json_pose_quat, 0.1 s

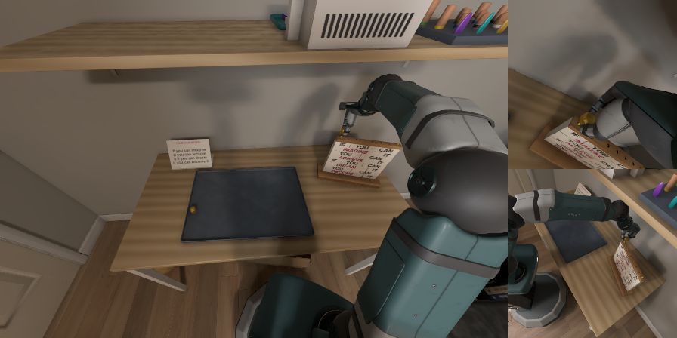R 682 121 1030, -1 0 -100, 99 17 -1, 11, tips 14 28 125, 15 64 126, 6 45 65. Base. Head 26 49. Camera 11 207 1437, 60 28 -75, 43 -90 0
{"arm": {"position": [0.682, 0.121, 1.030], "rotation": [0.002, -0.645, -0.764, 0.002], "gripper": 0.011, "thumb": [0.014, 0.028, 0.125], "index": [0.015, 0.064, 0.126], "middle": [0.006, 0.045, 0.065]}, "base": [0.000, 0.000, 0.000], "head": [0.445, 0.848]}

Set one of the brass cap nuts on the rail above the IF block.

{"arm": {"position": [0.682, 0.122, 1.024], "rotation": [0.001, -0.645, -0.764, 0.003], "gripper": 0.000, "thumb": [0.015, 0.037, 0.123], "index": [0.016, 0.055, 0.124], "middle": [0.006, 0.045, 0.064]}}
